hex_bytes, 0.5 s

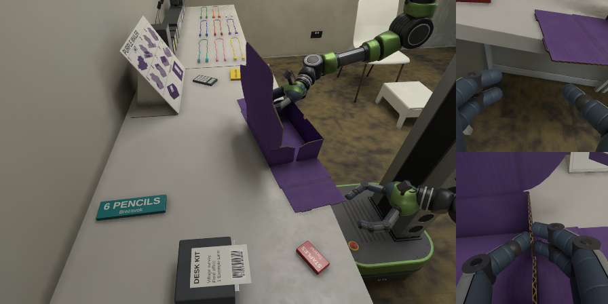R 118 506 784, -90 39 -22, -24 0 97, 0, tips 0 -7 145, 12 7 145, -12 7 145. L 328 591 390, -91 41 -4, -8 -9 99, 66, tips 0 42 141, 12 -41 142, -12 -41 142. Base. Camera 571, -2 68 73, 100 3 0

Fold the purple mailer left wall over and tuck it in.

800800800800800800FFF8008008008008008008008008009607F493176B7927517AB800800800800800800800800800800800800
